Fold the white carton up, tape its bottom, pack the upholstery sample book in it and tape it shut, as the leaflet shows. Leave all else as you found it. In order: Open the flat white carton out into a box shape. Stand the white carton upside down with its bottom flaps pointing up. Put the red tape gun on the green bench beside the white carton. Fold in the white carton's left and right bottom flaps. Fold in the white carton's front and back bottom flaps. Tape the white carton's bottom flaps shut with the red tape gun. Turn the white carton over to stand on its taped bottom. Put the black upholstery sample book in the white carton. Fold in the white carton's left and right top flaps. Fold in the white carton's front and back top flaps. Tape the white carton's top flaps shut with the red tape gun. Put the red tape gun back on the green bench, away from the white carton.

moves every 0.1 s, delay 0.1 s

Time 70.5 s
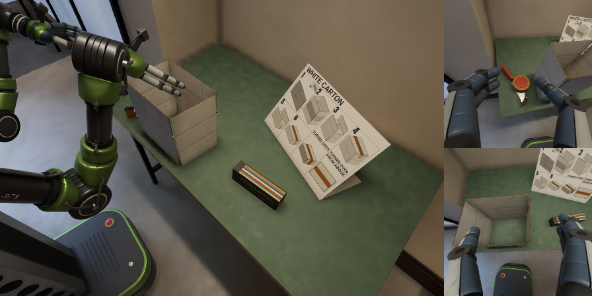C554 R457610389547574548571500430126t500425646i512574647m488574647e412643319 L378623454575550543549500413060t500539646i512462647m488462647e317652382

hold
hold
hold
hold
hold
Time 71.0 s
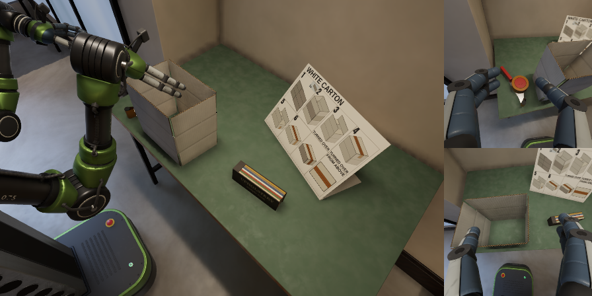C554 R457610390548574547571500430126t500425646i512574647m488574647e412643319 L377623454575550543549500413060t500539646i512462647m488462647e317652382

hold
hold
R511490498501494498500t500504500i500496500m500496500 L516506499499504502500t500496500i500504500m500504500
R523485497502487496500t500512500i500488500m500488500 L534513499498508503500t500495499i500504499
R534493495503482495500 L549518498497511505500t500497500i500503500m500503500
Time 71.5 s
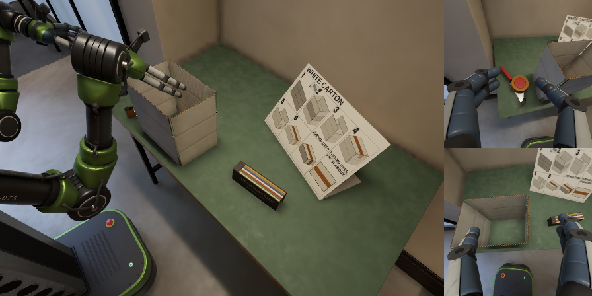C554 R459609390547573550573499432126t500427646i512571647m488571647e416641319 L380624454576551541547500412057t500537646i512464647m488463647e318652384

R538511495504479496500t500511499i500490499m500490499 L552520498497511505500t500495500i500505500m500505500
R538531495504479497500t500511499i500490499m500490499 L552519497497511505500t500495500i500505500m500505500
R536543495504479498500t500511500i500489500m500490500 L550519497498512506500t500491500i500509500m500509500
R531552495504482499500t500512500i500488500m500489500 L550519497498512506500t500497499i500503499m500503499
R527556496505483499500t500513500i500488500m500488500 L550520498498512506500t500491498i500507498m500508498
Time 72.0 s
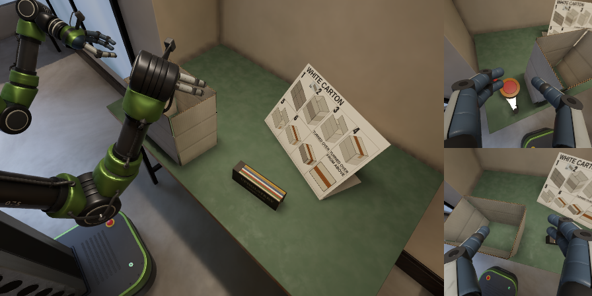C554 R473616389534568564589498455093t500444645i512555647m488555647e421641313 L400632454577558527534499406043t500530645i512470647m488470647e323651392

R523559497504484500500t500512500i500488500m500489500 L551520499499512506500t500496500i500505500m500505500
R518557498502486501500t500512500i500488500m500488500 L548518499500511506500i500509501m500509501
R511540498500490501500t500512500i500488500m500488500 L533512498500508504500t500498501i500503501m500503501
R504520498t500512500i500488500m500488500 Lt500496500i500504500m500505500
Rt500512500i500488500m500488500 Li500503500
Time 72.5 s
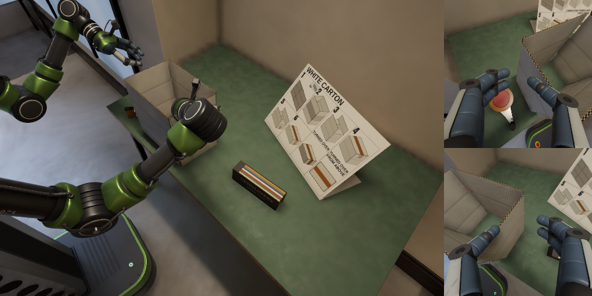C554 R483640388517565574597500477058t500462646i512537647m488538647e421642308 L422641453575565513517500401028t500524645i512479647m488479647e334647402

Rt500512500i500488500m500488500 Li500503499m500504499
Rt500511500i500488500m500487500 Lt500490497i500509497m500509497
Rt500503499i500497499m500497499 Lt500499500i500502500m500502500
Rt500511497i500492498m500491498 L501500500t500494498i500505499m500505499
R501500500t500502500i500499500m500498500 Lt500503502i500496502m500496502
